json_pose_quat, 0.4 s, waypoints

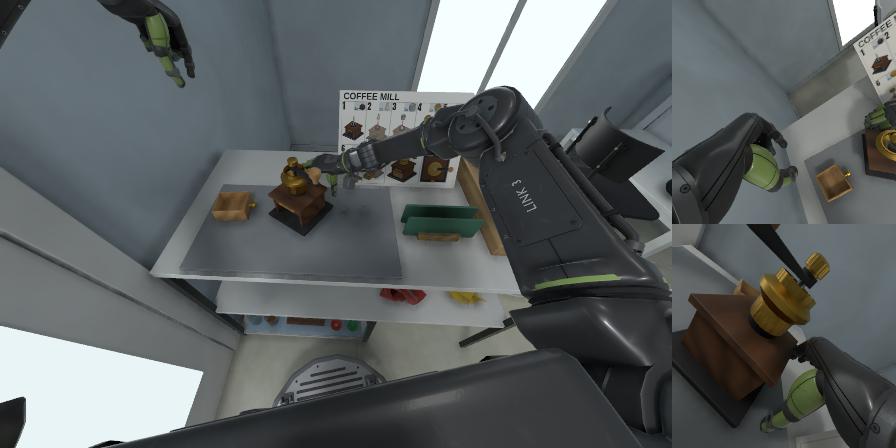R 653 -56 66, 22 23 -95, 47 83 31, 96, tips 15 -12 123, 16 98 126, 4 106 125, -13 107 122, -28 103 103. L 654 188 395, -1 0 -100, -98 18 1, 19, tips 15 -23 124, 15 -71 125, 6 -44 74, -10 -40 66, -21 -39 60. Base. Camera 101 -17 558, 61 -11 -78, -18 -98 0
{"right": {"position": [0.653, -0.056, 0.066], "rotation": [0.077, 0.258, 0.953, 0.140], "gripper": 0.096, "thumb": [0.015, -0.012, 0.123], "index": [0.016, 0.098, 0.126], "middle": [0.004, 0.106, 0.125], "ring": [-0.013, 0.107, 0.122], "little": [-0.028, 0.103, 0.103]}, "left": {"position": [0.654, 0.188, 0.395], "rotation": [0.003, 0.642, -0.767, -0.004], "gripper": 0.019, "thumb": [0.015, -0.023, 0.124], "index": [0.015, -0.071, 0.125], "middle": [0.006, -0.044, 0.074], "ring": [-0.010, -0.040, 0.066], "little": [-0.021, -0.039, 0.060]}, "base": [0.000, 0.000, 0.000]}

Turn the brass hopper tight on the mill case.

{"right": {"position": [0.643, -0.014, 0.068], "rotation": [0.060, 0.211, 0.965, 0.142], "index": [0.025, 0.111, 0.122], "middle": [0.004, 0.106, 0.126], "little": [-0.028, 0.104, 0.102]}, "left": {"position": [0.653, 0.193, 0.395], "rotation": [0.004, 0.642, -0.767, -0.002], "gripper": 0.018, "thumb": [0.015, -0.024, 0.124], "middle": [0.006, -0.043, 0.074]}, "base": [0.000, 0.001, 0.004]}
